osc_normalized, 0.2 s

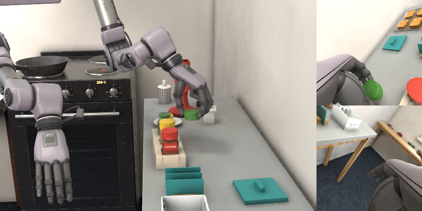R 621 41 861, 0 0 -100, 100 0 0, 96, tips 15 -12 123, 26 105 124, 5 106 125, -16 106 122, -40 102 103. L 501 421 969, 1 1 -100, -63 -78 -2, 38, tips 15 -20 124, 23 -73 125, 5 -73 125, -12 -41 57, -27 -38 53. Base. Camera 1597 6 1352, -92 26 -30, 28 96 -2

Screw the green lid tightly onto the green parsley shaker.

[0.000, 0.000, 0.000, 0.000, 0.000, 0.000, -1.00, 0.000, 0.000, 0.000, 0.000, 0.000, 0.000, 0.000, 0.000, 0.000, 0.000, 0.000, 0.000, 0.000, 0.000, 0.000, -0.269, -0.133, 0.066, 0.002, 0.006, 0.471, 0.51, 0.000, 0.000, 0.000, 0.000, 0.000, 0.000, 0.000, 0.000, 0.000, 0.000, 0.000, 0.000, -0.001, -0.005, -0.010, 0.000, 0.000, 0.000]
